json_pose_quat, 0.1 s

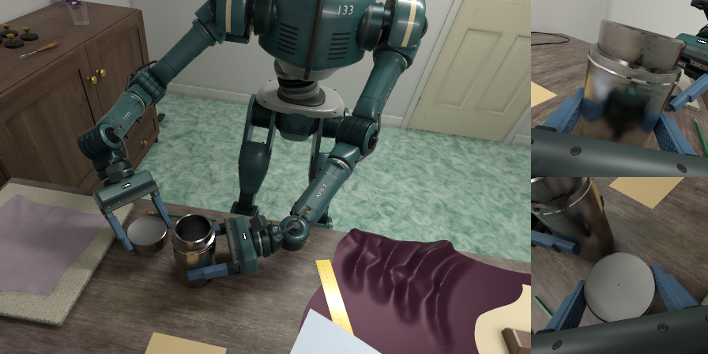R 579 -280 59, 45 56 -70, 78 -62 0, 79. L 614 -176 62, 37 -92 -10, -93 -37 1, 79. Camera 977 -31 613, -75 -4 -66, -13 99 9
{"right": {"position": [0.579, -0.280, 0.059], "rotation": [0.169, -0.829, -0.401, -0.351], "gripper": 0.079}, "left": {"position": [0.614, -0.176, 0.062], "rotation": [0.377, 0.616, -0.414, 0.554], "gripper": 0.079}}

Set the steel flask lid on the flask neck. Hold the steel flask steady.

{"right": {"position": [0.577, -0.281, 0.108], "rotation": [0.190, -0.804, -0.447, -0.343], "gripper": 0.069}, "left": {"rotation": [0.376, 0.617, -0.414, 0.553], "gripper": 0.069}}
